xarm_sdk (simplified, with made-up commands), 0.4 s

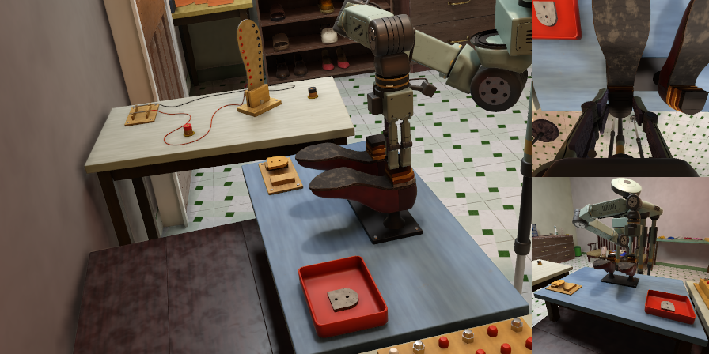R 468 269 181, 0 0 -100, 33 -94 0, 39. Base. Camera 474 1364 757, 21 -85 -48, -98 -16 -13
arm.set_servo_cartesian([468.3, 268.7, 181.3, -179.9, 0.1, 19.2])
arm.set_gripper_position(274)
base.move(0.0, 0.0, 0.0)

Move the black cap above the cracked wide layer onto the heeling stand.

arm.set_servo_cartesian([487.2, 274.3, 195.9, -179.9, 0.2, 19.3])
arm.set_gripper_position(209)
base.move(0.1, -0.1, 0.0)
